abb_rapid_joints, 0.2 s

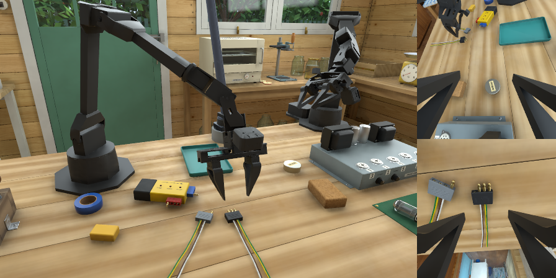R joints 45 12 110 -24 48 71, 398 -216 864, 37 -7 -93, 18 98 0, 54. L joints 46 -7 119 50 40 86, 279 103 989, 5 -75 -66, -94 20 -28, 66. Camera 807 -508 1203, -81 44 -39, 47 88 1
T_ROB_R: MoveAbsJ [45.5,11.9,109.6,-24.3,48.5,70.7], vmax, fine, tool0;
T_ROB_R: g_MoveTo 54.5;
T_ROB_L: MoveAbsJ [45.8,-7.3,118.6,49.7,39.7,85.7], vmax, fine, tool0;
T_ROB_L: g_MoveTo 66.0;

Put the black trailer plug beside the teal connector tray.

T_ROB_R: MoveAbsJ [45.3,13.0,110.2,-24.6,47.1,71.5], vmax, fine, tool0;
T_ROB_R: g_MoveTo 53.0;
